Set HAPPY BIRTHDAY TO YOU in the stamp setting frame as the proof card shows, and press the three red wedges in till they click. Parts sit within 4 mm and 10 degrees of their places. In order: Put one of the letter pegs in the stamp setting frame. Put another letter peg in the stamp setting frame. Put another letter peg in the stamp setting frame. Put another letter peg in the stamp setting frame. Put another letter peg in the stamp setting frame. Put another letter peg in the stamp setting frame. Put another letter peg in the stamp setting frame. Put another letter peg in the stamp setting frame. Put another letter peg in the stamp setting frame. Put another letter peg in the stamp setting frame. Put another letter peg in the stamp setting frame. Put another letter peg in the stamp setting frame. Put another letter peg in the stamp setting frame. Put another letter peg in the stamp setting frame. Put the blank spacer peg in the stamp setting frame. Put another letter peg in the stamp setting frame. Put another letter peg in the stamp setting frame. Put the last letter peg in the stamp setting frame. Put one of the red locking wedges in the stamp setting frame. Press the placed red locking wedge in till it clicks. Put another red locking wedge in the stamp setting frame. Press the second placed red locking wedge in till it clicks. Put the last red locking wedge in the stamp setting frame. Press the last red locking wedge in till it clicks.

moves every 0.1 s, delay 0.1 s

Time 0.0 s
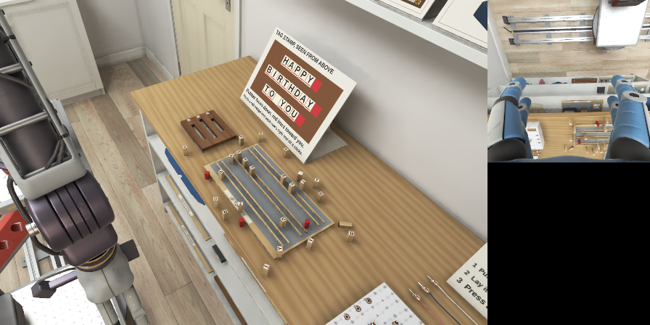C546 R444646313500600500448500585126t518426647i518574647m482574647r482426647e405512361

hold
B500496500
B500486500
B500473500
B500459500
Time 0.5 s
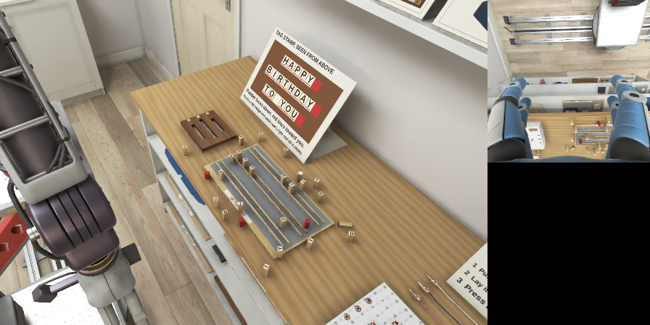C546 R446646309500600500448500585126t518426647i518574647m482574647r482426647e408512356

B500448500
B500440500
B500436500
B500435500
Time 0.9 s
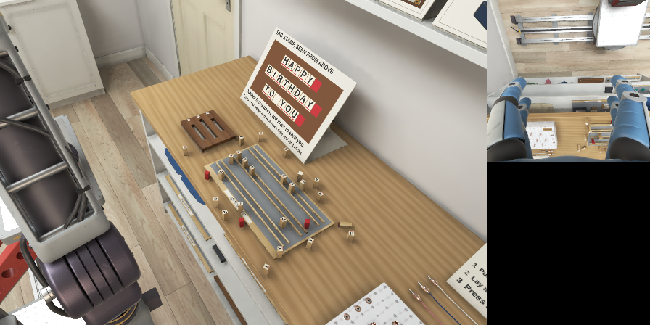C546 R459646288500600500448500585126t518426647i518574647m482574647r482426647e420512336

B500437500
B501442500
B501451500
B500462499
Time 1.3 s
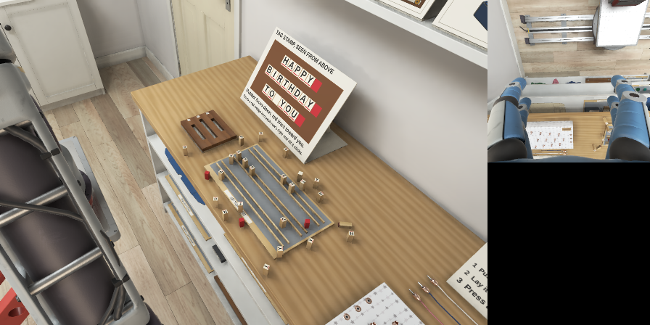C546 R472646267500600500448500585126t518426647i518574647m482574647r482426647e433512315

B499475499
B500489500
hold
hold
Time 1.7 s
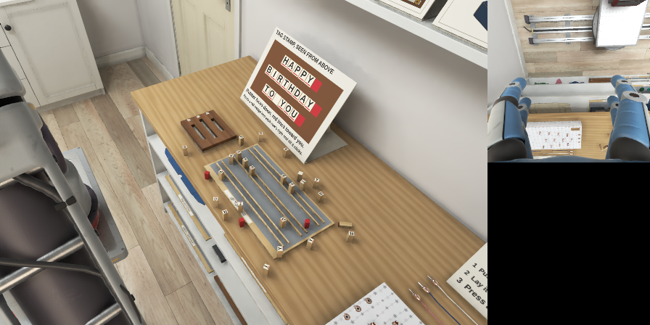C546 R475646262500600500448500585126t518426647i518574647m482574647r482426647e436512309

hold
hold
hold
R501501503500499500500t500501500i500499500m500499500r500501500
R504502507500498501500t500505500i500495500m500495500r500505500
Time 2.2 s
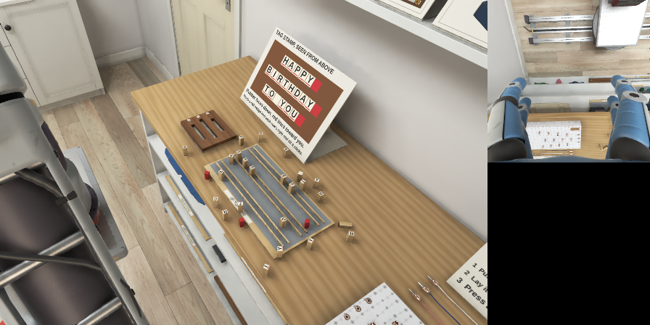C546 R475646262500600500448500585126t518426647i518573647m482573647r482427647e436512310

R511507519499494502500t500508500i500492500m500492500r500508500
R518512533498490502500t500510500i500490500m500490500r500510500
R526516548497486503500t500510500i500490500m500490500r500510500
R531518555497483504500t500508500i500490500m500490500r500510500
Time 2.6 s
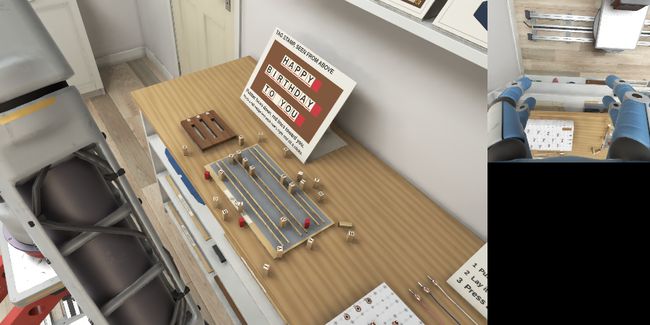C546 R482650274497600497437501578108t518438647i518562647m482562647r482438647e442512314

R534520560497482504500t500506500i500490500m500490500r500511500
R534520561497482503500t500505500i500489500m500489500r500511500
R534519561496481503500t500506500i500489500m500489500r500511500
R533519561496481503500t500507500i500489500m500489500r500511500
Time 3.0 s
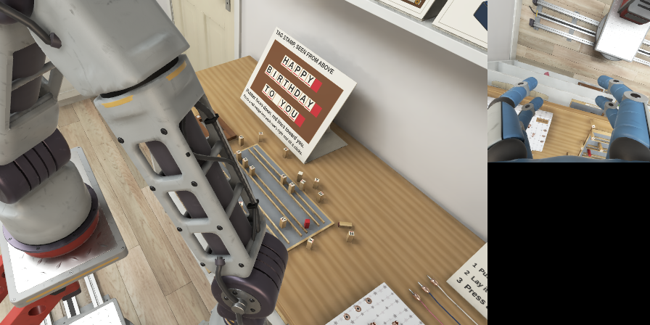C546 R496659299493599490419500558088t518446647i518549647m482549647r482451647e457516326

R533519561496482502500t500508500i500489500m500489500r500511500
R533519562496482502500t500508500i500489500m500489500r500511500
R534518562495482501500t500508500i500489500m500489500r500511500
R534518562495482501500t500508500i500488500m500488500r500512500
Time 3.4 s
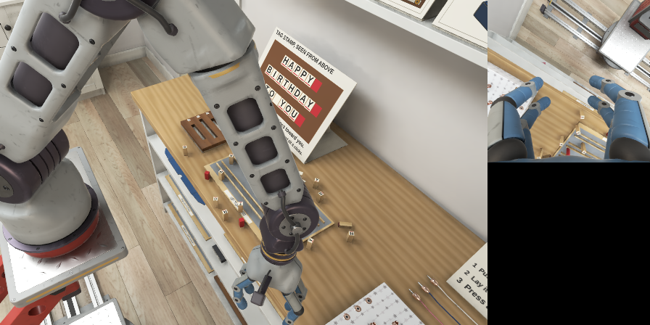C546 R510666325493598481406500535065t518456647i518537647m482537647r482464647e470522343

R533518562496481501500t500508500i500488500m500488500r500512500
R533518562496481501500t500509500i500488500m500488500r500512500
R533517562495482500500t500510500i500492500m500492500r500506500
R533517562495482500500t500511500i500494500m500494500r500506500
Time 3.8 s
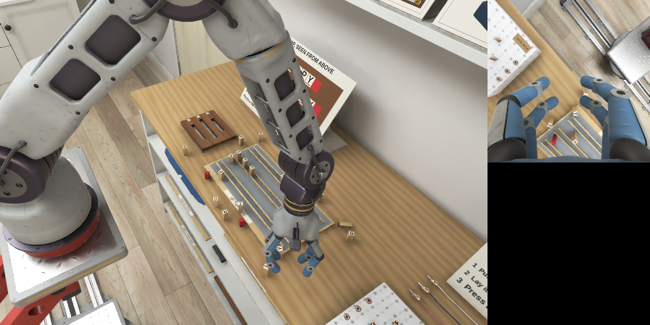C546 R524674350498596472400500509040t518467647i518523647m482523647r482477647e480532362

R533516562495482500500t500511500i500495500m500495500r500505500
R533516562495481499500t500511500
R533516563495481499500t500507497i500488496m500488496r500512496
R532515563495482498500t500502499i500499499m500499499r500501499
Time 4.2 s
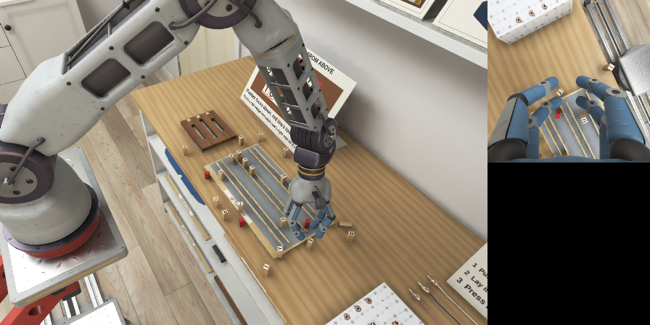C546 R539680376506594465402499482021t518480646i518517646m482517646r482483646e486543381

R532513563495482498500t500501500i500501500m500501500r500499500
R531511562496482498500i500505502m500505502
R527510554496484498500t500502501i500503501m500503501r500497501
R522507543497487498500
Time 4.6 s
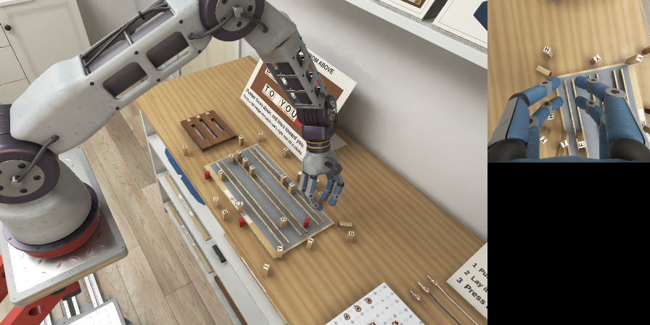C546 R552685401517591462409499458021t518481647i518518647m482518647r482482646e487556397

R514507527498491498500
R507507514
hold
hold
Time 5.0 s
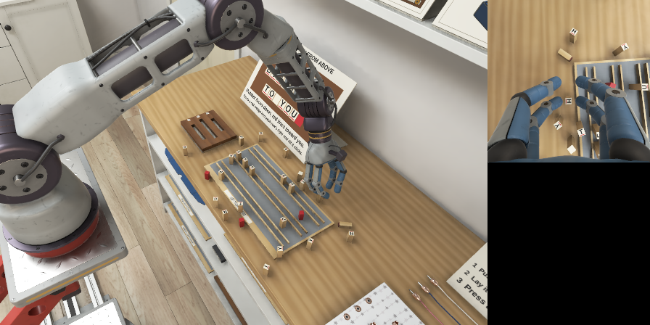C546 R556688409521590461413500451021t518482647i518519647m482519647r482481647e487562401

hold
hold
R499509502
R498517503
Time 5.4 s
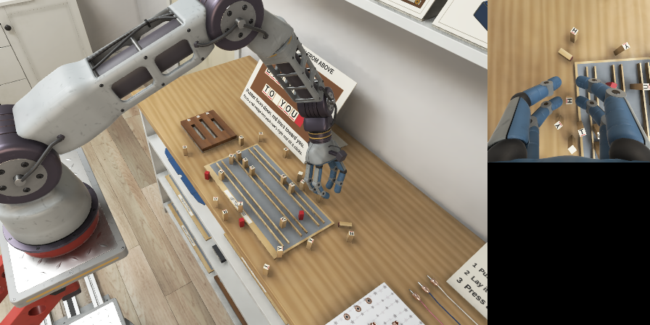C546 R556688409521590462413500451021t518482647i518519647m482519647r482481647e488562402

R499520503
R499515501t500502500i500498500m500498500r500502500
R500510500t500506500i500495500m500495500r500505500
R500504500i500495500m500495500
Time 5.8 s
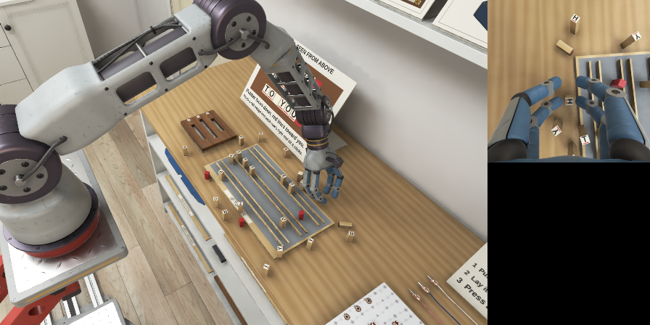C546 R555695409521590461413500452017t518484647i518517647m482517647r482483647e489567403

Rt500506500i500495500m500495500r500505500
R500499500t500505500i500495500m500495500r500505500
R500492500t500505500i500495500m500495500r500505500
R500484500t500505500i500495500m500499500r500500499
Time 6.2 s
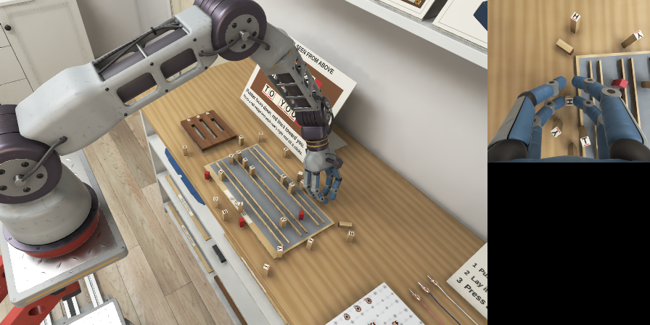C546 R555694409521590462413500451004t518491647i518511647m482513648r482487647e489567403

R498475502500502500500t500505500i500494500m500500499r500500499
R494471506500506500500i500494500
R484473516500516500500t500503498i500495498m500492497r500508498
R473480527500527500500t500507496i500489494m500485495r500514495
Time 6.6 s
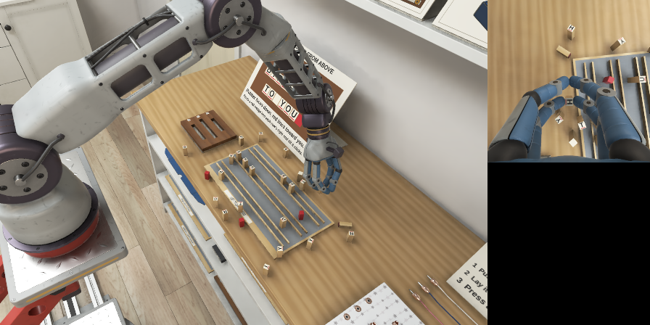C546 R552683412517590460408500461000t518494647i518507648m482513647r482487647e485560403

R462488538500539500500t500512493i500483490m500478491r500521491
R454493545500547500500t500513493i500482490m500478490r500521490
R450496549500550500500r500521490
R449497550500551501500
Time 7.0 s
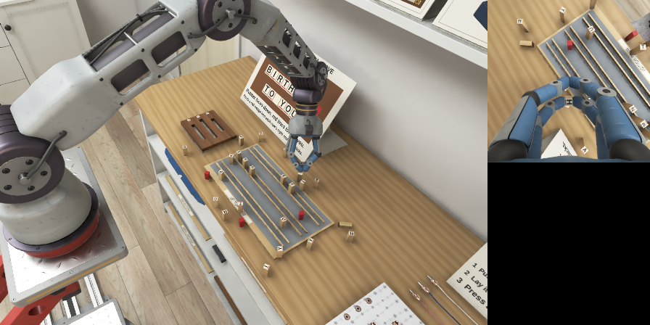C546 R534680430492590457402501521000t518496646i518506646m482511647r482488647e481563413

R449498551500552501500
R450499552500552501500
R451499553500551500500
R451500553501551500500
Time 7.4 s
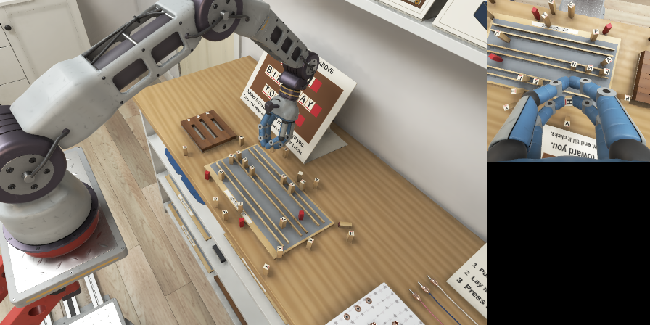C546 R512679452465590474441501581000t518496646i518506646m482511647r482488647e477566419

R451501553501552500500
R452502553501552501500
R453504554501552501500
R454503554501552500500
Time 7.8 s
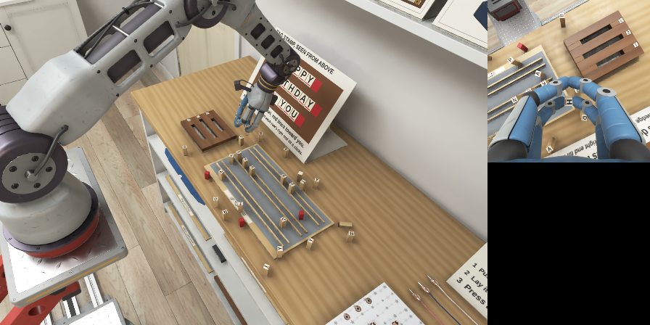C546 R492679475456590504510501599000t518496646i518506646m482511647r482488647e470560423

R455504553501552500500
R456504551501550499500
R462505545501544499500
R470504536501536500500
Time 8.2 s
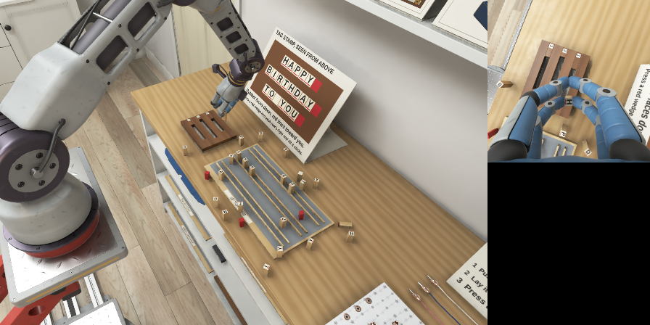C546 R474681497469590530571501570000t518496646i518506646m482511647r482488647e458552429

R482506522501524500500
R491509511501512500500
R497515504501505500500
R499519501
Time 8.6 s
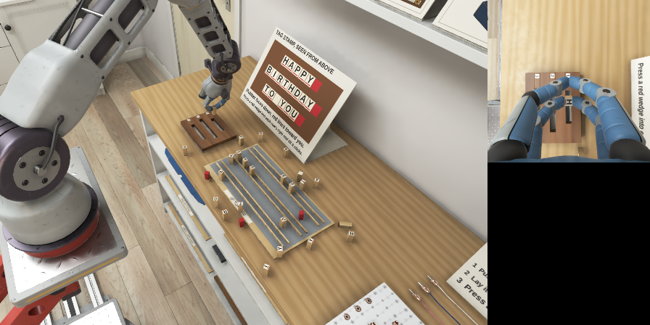C546 R470685504477590537586500552000t518496646i518506646m482511647r482488647e454553433

R499515500
R500509500
hold
R501501500
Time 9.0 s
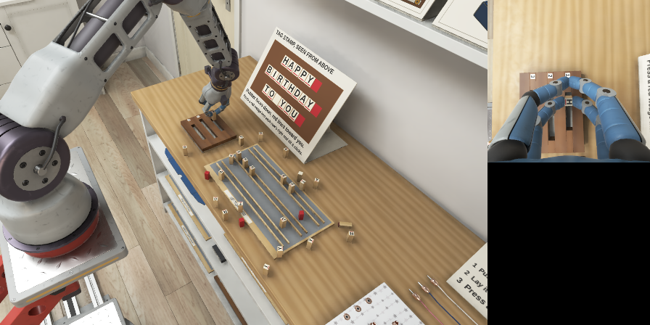C546 R470689504477590538586500552000t518496646i518506646m482511647r482488647e455556434

hold
hold
R498500501
R496500502
R497500502500499500500
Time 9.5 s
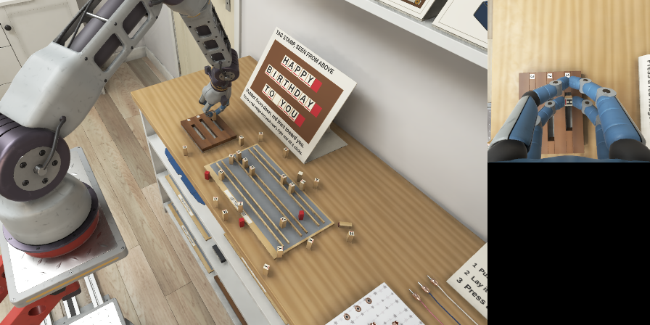C546 R469689504477590538586500552000t518496646i518506646m482511647r482488647e454556434

R499501501
R500505500
R500508500
R500508501
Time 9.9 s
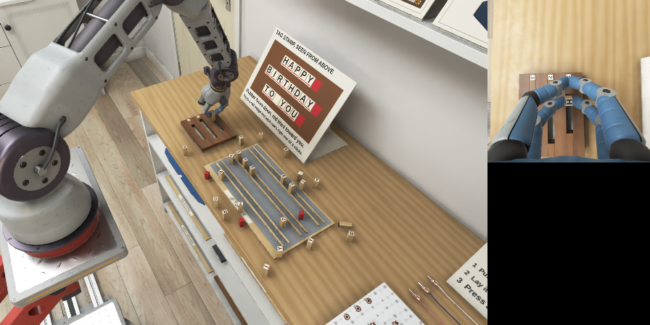C546 R469691504477590538585500552000t518496646i518506646m482511647r482488647e454558435

R499507501
R499506501
R499504501
R500502500
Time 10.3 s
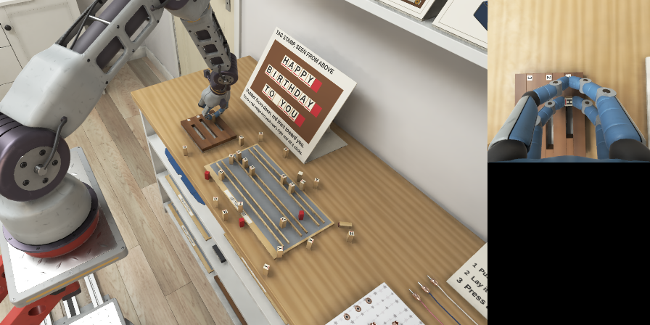C546 R469693505477590538585500552000t518496646i518506646m482511647r482488646e455560436

hold
R500501500
hold
Rt500511494i500483491
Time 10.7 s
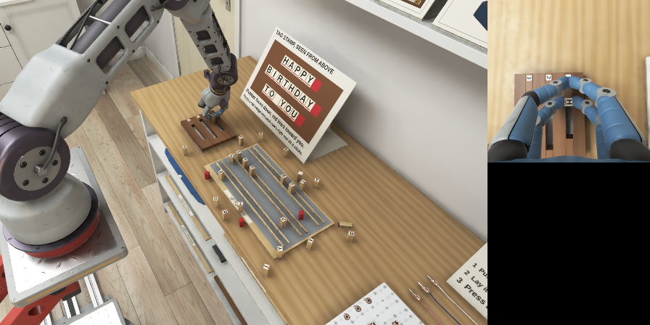C546 R469693505477590538585500552000t518495646i518506646m482511647r482488646e455560436

Rt500506496i500489494m500485493r500515493
Rt500496499i500501498m500496498r500504498
Rt500489501i500510501m500504500r500497500
Rt500490501m500506500r500496500
R500500500r500496500
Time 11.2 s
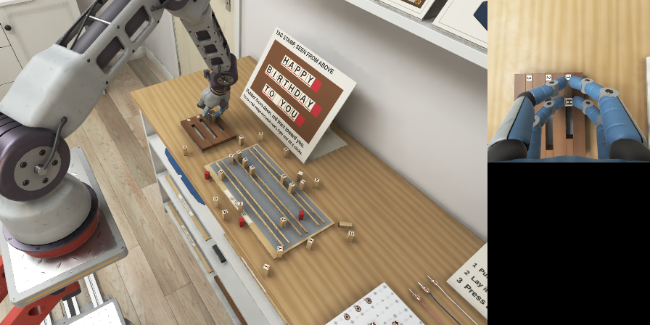C546 R469694505477590538585500552010t518486646i518512646m482514647r482485646e455560436

Ri500504500
Rt500499500i500502500m500501500r500499500
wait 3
R500499500
R500496500t500498500i500502500m500501500r500499500
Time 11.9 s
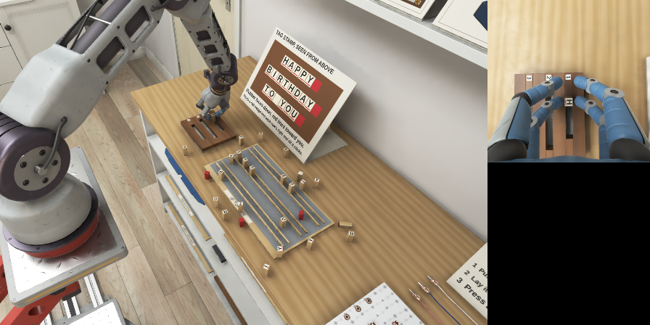C546 R469693505477590538585500552016t518484646i518516646m482517647r482483646e455560436

R500489500
R500483500i500502500
R501483498499499499500m500501500r500499500
R502487493499497499500
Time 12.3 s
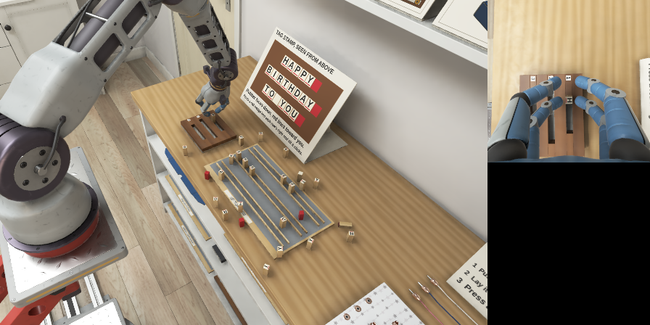C546 R469688505477590537585500553020t518482646i518518647m482518647r482482646e454555434

R506490482499492499500
R510493469498487499500
R513494457497482498500
R516495448496478497500
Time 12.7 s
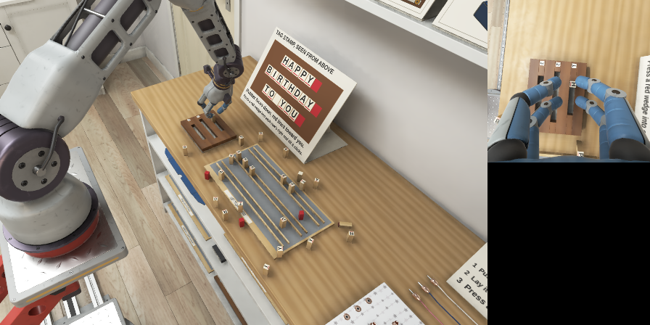C546 R472684493473591531575500566021t518482646i518518647m482518647r482481646e457551429

R518496444496476497500
R517499443496475497500
R517503443497475496500
R517505444497476496500
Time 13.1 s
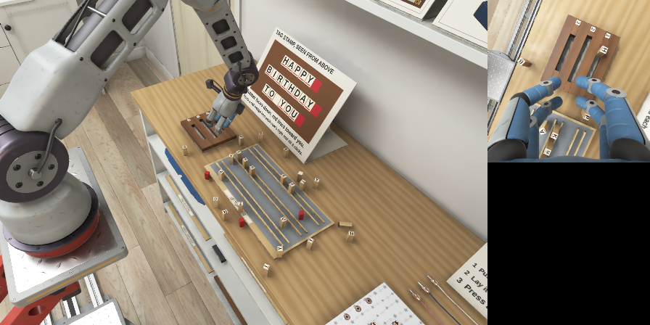C546 R479684469470594517547499588021t518482646i518518647m482519647r482481646e463546420

R515507451498479496500
R512507460498483497500
R508508475499489498500
R504508487499495499500
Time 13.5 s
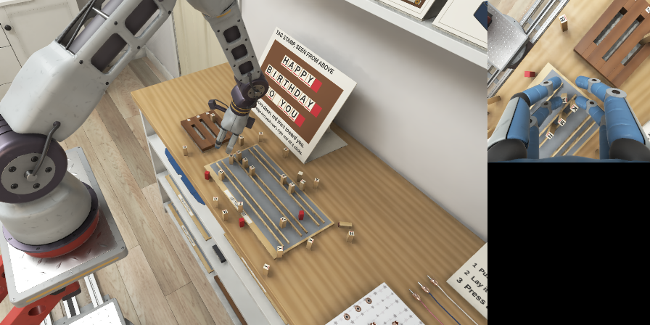C546 R484687452471595508525499597021t518482646i518518647m482519647r482481646e468545415

R501505496499498499500
hold
hold
hold
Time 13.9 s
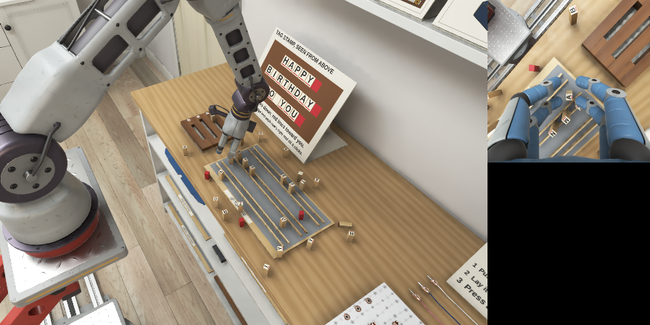C546 R484688451472596507523500597021t518482646i518518647m482519647r482481646e468546415

hold
hold
R500500501
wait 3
R499505500
R498509500500501500500
